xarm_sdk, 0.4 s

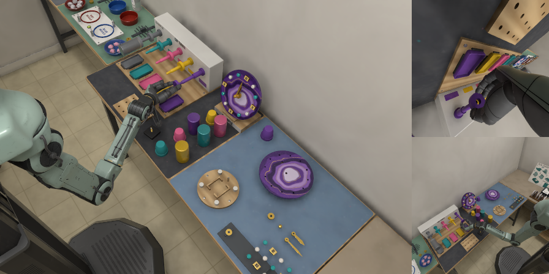R 680 272 114, 100 -1 -1, 0 82 -57, 39, tips 20 24 149, 31 81 150, 8 82 150, -13 52 67. Base. Camera 131 -614 1210, 36 44 -82, 78 -63 1
arm.set_servo_cartesian([679.5, 272.4, 114.3, -91.0, 55.2, -91.2])
arm.set_gripper_position(286)
arm.move_thumb(19.9, 23.6, 149.0)
arm.move_index(30.6, 81.4, 150.4)
arm.move_middle(8.2, 81.6, 150.0)
arm.move_ring(-13.5, 52.0, 67.0)
base.move(0.0, 0.0, 0.0)

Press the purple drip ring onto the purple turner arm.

arm.set_servo_cartesian([706.9, 271.9, 113.7, -91.0, 55.2, -91.2])
arm.set_gripper_position(174)
arm.move_thumb(21.0, 38.0, 146.9)
arm.move_index(29.6, 74.3, 149.0)
arm.move_middle(8.1, 74.5, 147.8)
arm.move_ring(-13.5, 52.1, 67.0)
